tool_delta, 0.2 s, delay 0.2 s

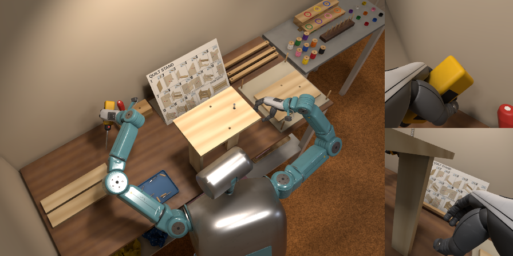R 281 1347 862, -44 89 -12, -62 -20 76, 38, tips 15 20 124, 21 73 125, 4 73 125. L -419 1365 884, -26 82 51, 96 26 7, 0, tips 16 -38 120, 21 -53 122, 5 -40 118. Base. Camera 2397, -2 86 51, 100 2 0

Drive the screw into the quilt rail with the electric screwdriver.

R500499500500500500501t500500500i500500500m500500500 L483573461455496527500t501478491i499519491m500507495 B500500500
